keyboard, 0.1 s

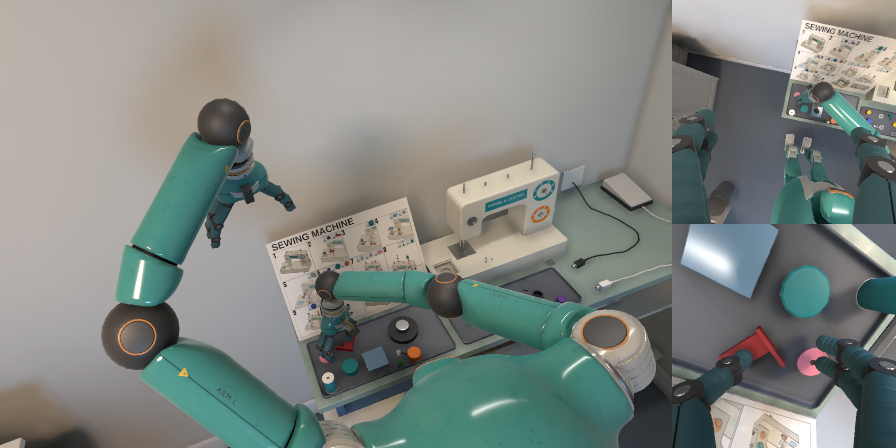R -178 1102 754, -6 100 -7, -67 -10 -74, 61, tips 0 -39 146, 12 39 146, -12 39 146. L -245 534 648, -14 96 24, 90 2 44, 126, tips 0 75 145, 12 -74 147, -12 -74 147. Base. Camera 1136, -11 65 75, 99 17 0

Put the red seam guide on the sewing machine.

R> d5 s1
